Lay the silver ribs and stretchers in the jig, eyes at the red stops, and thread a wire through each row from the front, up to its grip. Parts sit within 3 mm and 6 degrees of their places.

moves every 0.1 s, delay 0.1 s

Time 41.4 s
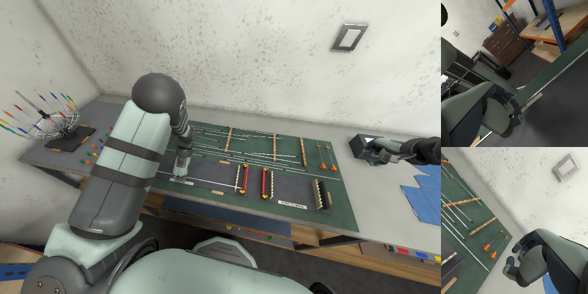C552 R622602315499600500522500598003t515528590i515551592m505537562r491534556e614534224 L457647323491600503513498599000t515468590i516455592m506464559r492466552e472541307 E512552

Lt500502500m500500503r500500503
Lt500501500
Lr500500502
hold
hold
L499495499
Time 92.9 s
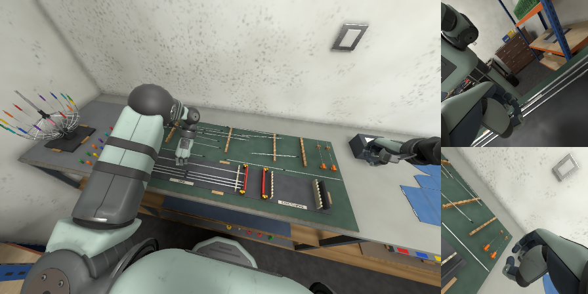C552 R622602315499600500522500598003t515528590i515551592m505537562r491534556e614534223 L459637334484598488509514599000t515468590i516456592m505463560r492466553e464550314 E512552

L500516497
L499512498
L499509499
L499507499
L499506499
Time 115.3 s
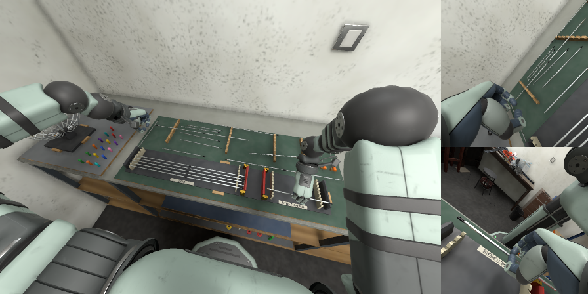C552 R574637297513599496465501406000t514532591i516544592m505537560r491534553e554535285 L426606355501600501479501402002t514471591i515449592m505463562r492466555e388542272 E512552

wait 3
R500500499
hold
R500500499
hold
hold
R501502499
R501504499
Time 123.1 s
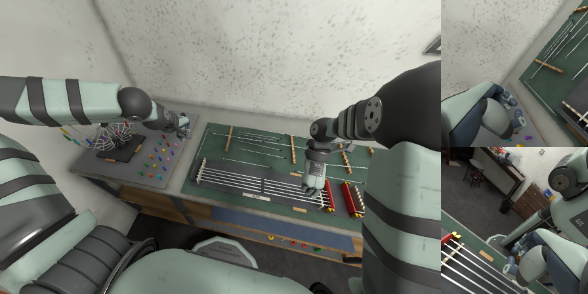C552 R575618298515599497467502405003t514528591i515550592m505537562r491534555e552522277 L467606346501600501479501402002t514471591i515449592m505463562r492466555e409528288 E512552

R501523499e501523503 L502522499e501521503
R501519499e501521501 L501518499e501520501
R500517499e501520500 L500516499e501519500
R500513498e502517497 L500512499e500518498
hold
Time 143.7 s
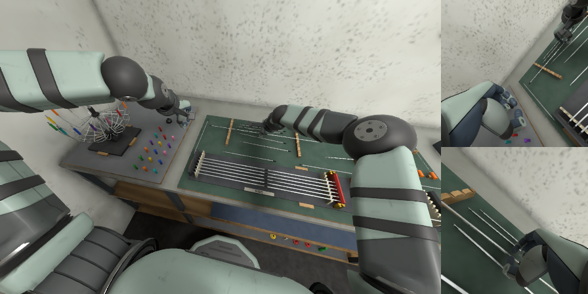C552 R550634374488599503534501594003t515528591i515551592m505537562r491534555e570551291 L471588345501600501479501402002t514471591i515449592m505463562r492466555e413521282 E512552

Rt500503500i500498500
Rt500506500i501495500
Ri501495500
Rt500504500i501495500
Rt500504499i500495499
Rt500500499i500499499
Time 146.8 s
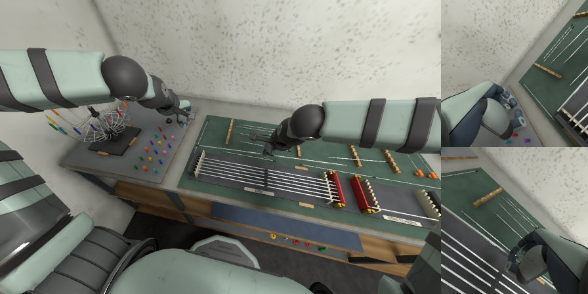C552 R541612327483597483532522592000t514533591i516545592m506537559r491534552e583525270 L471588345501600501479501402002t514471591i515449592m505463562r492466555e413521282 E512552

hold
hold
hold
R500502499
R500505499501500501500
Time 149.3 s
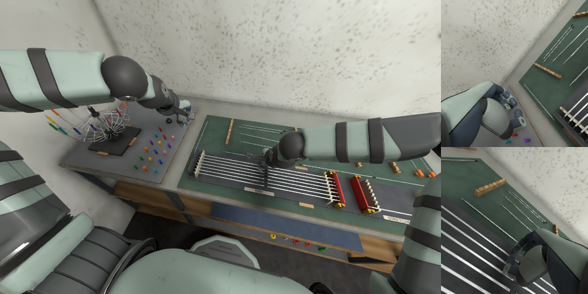C552 R540629326482598491535515593002t514529591i515549592m506537560r491534554e582533277 L471588345501600501479501402002t514471591i515449592m505463562r492466555e413521282 E512552

hold
hold
hold
R501495499
R500488500
R499478503e502492493
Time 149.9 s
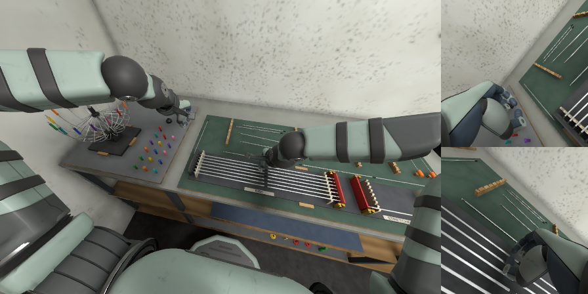C552 R540628326482598491535515592003t514528591i515550592m506537562r491534555e582533277 L471588345501600501479501402002t514471591i515449592m505463562r492466555e413521282 E512552

R496473509501500499500
R489479523503499498500
R484491535503499497500
R484505533503500497500
R489515522502500498500
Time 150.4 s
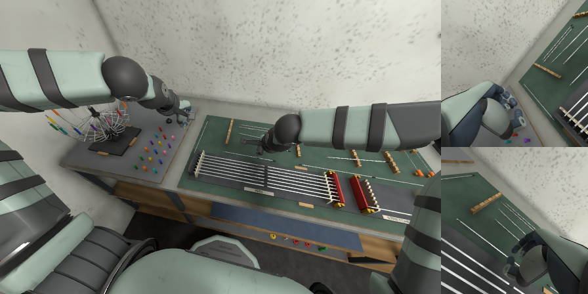C552 R536618336485599494535511593003t514528591i515550592m506537562r491534555e576530277 L471588345501600501479501402002t514471591i515449592m505463562r492466555e413521282 E512552

R495515510
R499512502501500500500
R501506499
hold
hold
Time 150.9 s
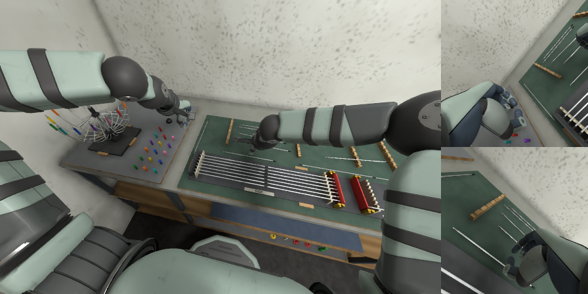C552 R533625343487599496535509593003t514528591i515550592m506537562r491534555e571534283 L471588345501600501479501402002t514471591i515449592m505463562r492466555e413521282 E512552

R500503499
R500508498
R500514498
R500519498
R500519499
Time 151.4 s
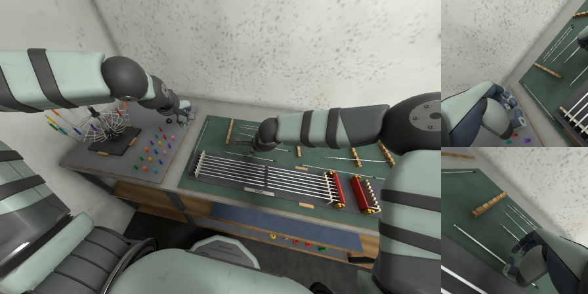C552 R533629342487599496535509593003t514528591i515550592m506537562r491534555e570536284 L471588345501600501479501402002t514471591i515449592m505463562r492466555e413521282 E512552

R500515499
R501511498
R501508499
hold
hold
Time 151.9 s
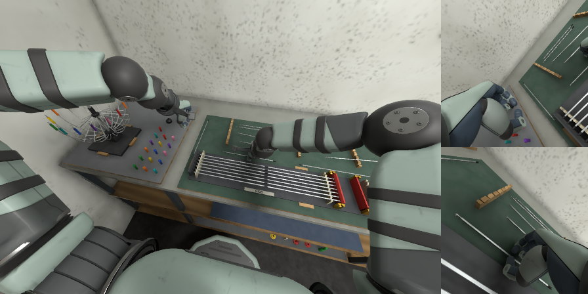C552 R533637342487599496535509593003t514528591i515550592m506537562r491534555e569541287 L471588345501600501479501402002t514471591i515449592m505463562r492466555e413521282 E512552

Rt500502500i500498500
Rt501506500i501494500
hold
Ri501494499
Rt500503500
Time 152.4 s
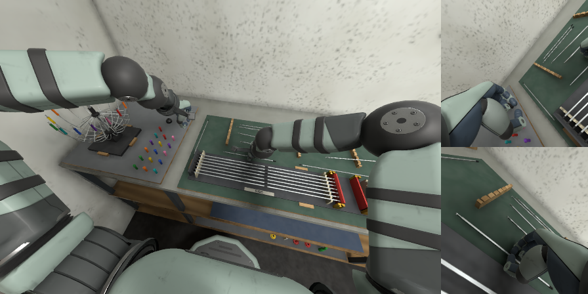C552 R533637342487599496535509593000t515532591i516546592m506537562r491534555e569541287 L471588345501600501479501402002t514471591i515449592m505463562r492466555e413521282 E512552

Rt500499499i500499499
Rt500500499i500498499m500500499r500500499
hold
Rt500502499m500500498r500500498
hold
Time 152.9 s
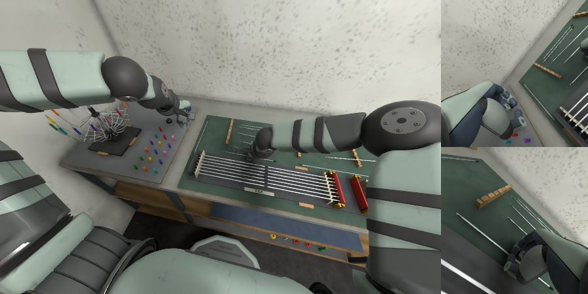C552 R533637342487599496535508593000t515532590i516544592m506537561r491534554e569541287 L471588345501600501479501402002t514471591i515449592m505463562r492466555e413521282 E512552

R501496498
R501492499
R500486499499500501500
R500481499
R502473499498500500500e506488491
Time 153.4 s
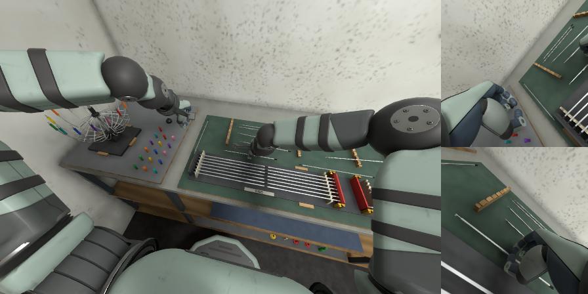C552 R533634342486599495535509593000t515532590i516544592m506537560r491534553e570539286 L471588345501600501479501402002t514471591i515449592m505463562r492466555e413521282 E512552

R504469497497500500500
R515471492497500501500
R528478486
R537489481
R542497478
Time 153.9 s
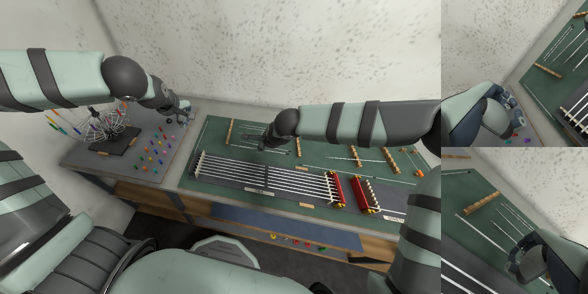C552 R539620339485599491535513593000t515532590i516544592m506537560r491534553e578531278 L471588345501600501479501402002t514471591i515449592m505463562r492466555e413521282 E512552

R544500478
R543500478
R542500478
R543500478e537510469
R543500478
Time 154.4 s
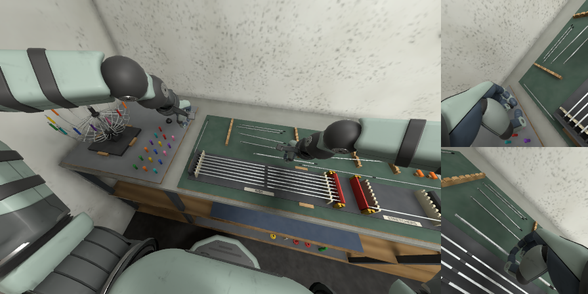C552 R565619326485599492535513593000t515532590i516544592m506537560r491534553e597530263 L471588345501600501479501402002t514471591i515449592m505463562r492466555e412521282 E512552

R543500478499499500500
R543500478
R543500478500500500500
R543500479
R543500479
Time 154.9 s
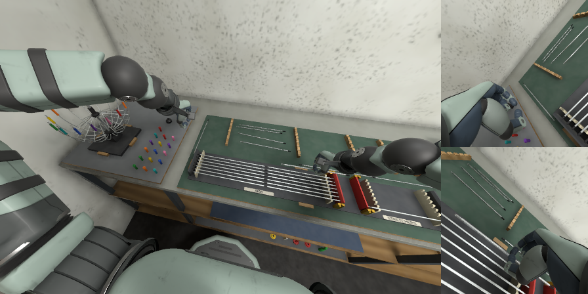C552 R590620314485598491534514593000t515532590i516544592m506537560r491534553e615539241 L471588345501600501479501402002t514471591i515449592m505463562r492466555e412521282 E512552

R543500479500500499500e519531462
R543499480e518543466
R543499480500500499500e515551469
R543500479e509548474
R544500479e505541478
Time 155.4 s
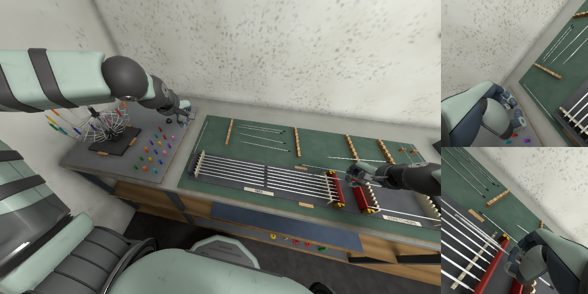C552 R614620303484598491534514593000t515532590i516544592m506537560r491534553e625560221 L471588345501600501479501402002t514471591i515449592m505463562r492466555e412521282 E512552

R544499478e500533483
R543500478e499523486 Le502500501
R543499479500500498500e499514489
R543500478499500498500e498509491
R541499480e499503495
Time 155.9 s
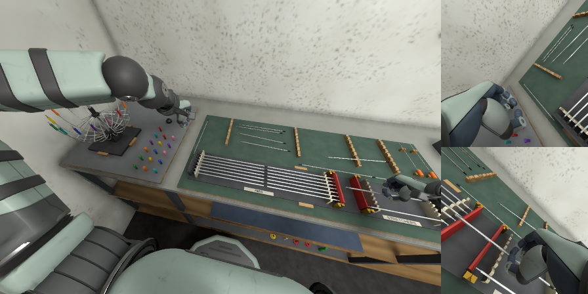C552 R638620291485598491534514593000t515532590i516544592m506537560r491534553e626577211 L471588345501600501479501402002t514471591i515449592m505463562r492466555e412521282 E512552

R534499483
R527499486
R518499490
R510499494
R504499497
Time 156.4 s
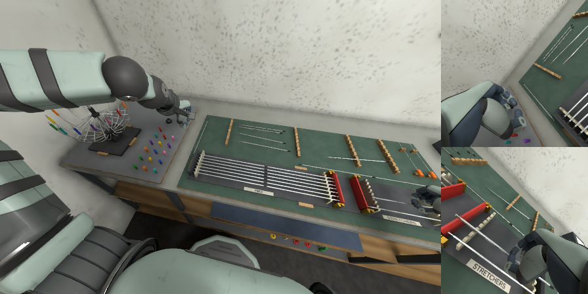C552 R653620283485598491534514593000t515532590i516544592m506537560r491534553e625578209 L471588345501600501479501402002t514471591i515449592m505463562r492466555e412521282 E512552

hold
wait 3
R498498500
hold
hold
R498499499
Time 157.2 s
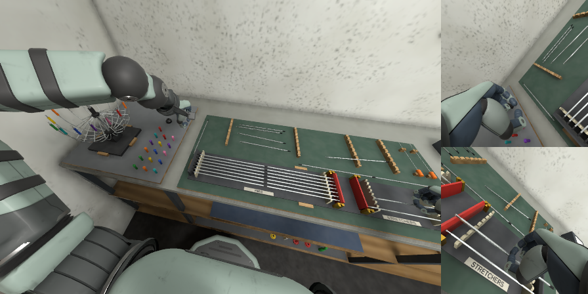C552 R654620283485598491534514593000t515532590i516544592m506537560r491534553e625578209 L471588345501600501479501402002t514471591i515449592m505463562r492466555e412521282 E512552

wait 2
R499500499
R499503499500500501500
R499507499500500502500
R499510498500500502500
R499511498501500502500
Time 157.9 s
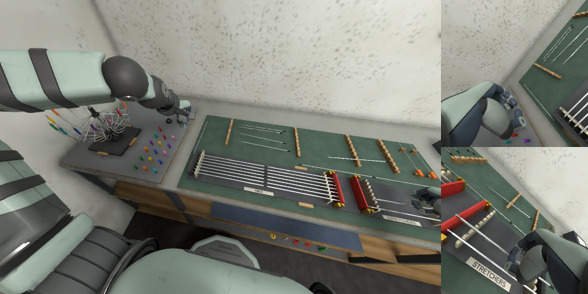C552 R654622283484598491534515593000t515532590i516544592m506537560r491534553e625579209 L471588345501600501479501402002t514471591i515449592m505463562r492466555e412521282 E512552

R499510499
R499509499
R499507499
R499505499
R499504499
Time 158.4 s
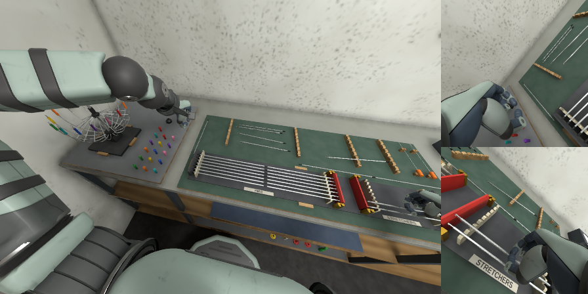C552 R654628282482598491533515593000t515532590i516544592m506537560r491534553e625581208 L471588345501600501479501402002t514471591i515449592m505463562r492466555e412521282 E512552

hold
R499500500t500501499
Rt500501500i500499500
Rt500499500i500501500
hold
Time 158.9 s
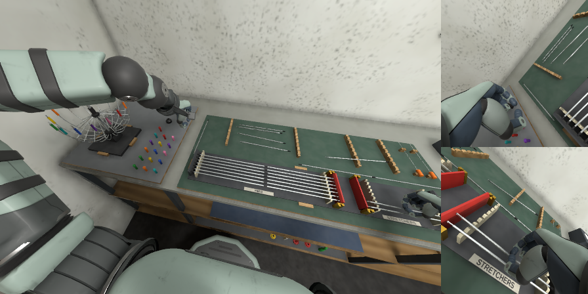C552 R654629282482598491533514593000t514532590i516544592m506537560r491534553e625581208 L471588345501600501479501402002t514471591i515449592m505463562r492466555e412521283 E512552

Rt500499500i500502500
Rt500498500
Rt500496500i499504500
Rt500496500i499504500
Rt500498500i499504500m500500501r500500501
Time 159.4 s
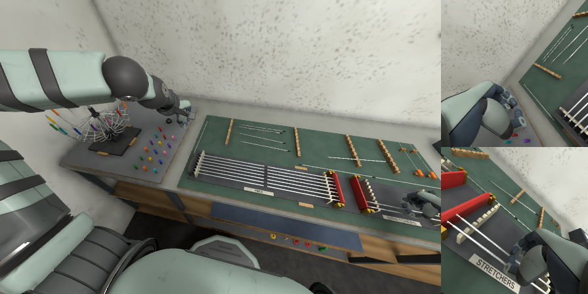C552 R654629282482598491533514593000t514530590i516546592m506537560r491534553e625581208 L471588345501600501479501402002t514471591i515449592m505463562r492466555e412521282 E512552

Rm500500502r500500502
hold
hold
R499494499
R499489499m499500501
R499481501
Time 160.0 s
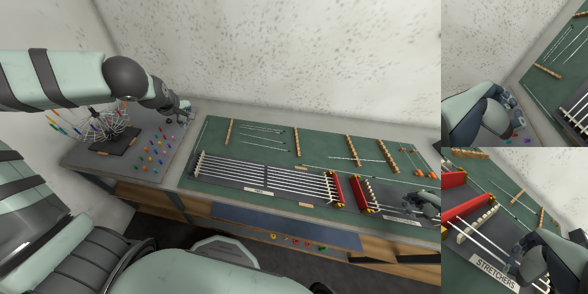C552 R654629282482598491533514593003t514528590i515550592m506537562r491534555e625581208 L471588345501600501479501402002t514471591i515449592m505463562r492466555e412521282 E512552

R498474506
R496476519
R494483533501500499500
R492492542
R492497546502500499500
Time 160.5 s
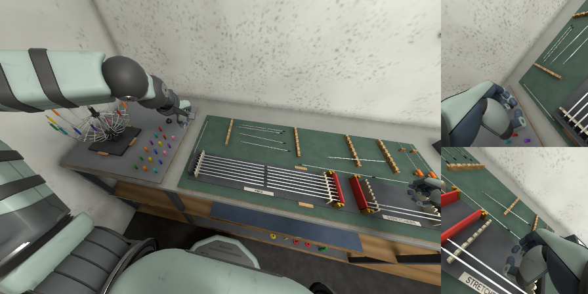C552 R653618291482598492533514593003t514528590i515550592m505536562r491534555e626572215 L471588345501600501479501402002t514471591i515449592m505463562r492466555e412521283 E512552

R492500546503500499500
R492503542502500499500
R494510530502500499500
R496516519
R498515508
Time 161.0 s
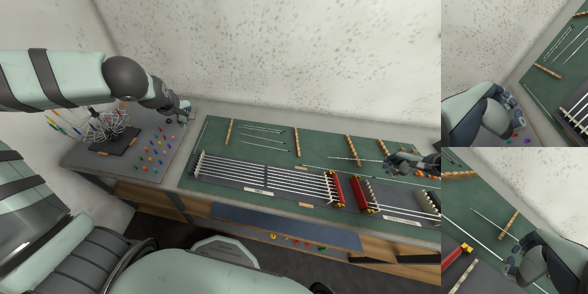C552 R649620314485599494533510594003t514528590i515550592m505536562r491534555e625561231 L471588345501600501479501402002t514471591i515449592m505463562r492466555e412521282 E512552

R499510501
R499504499
hold
hold
R499502499
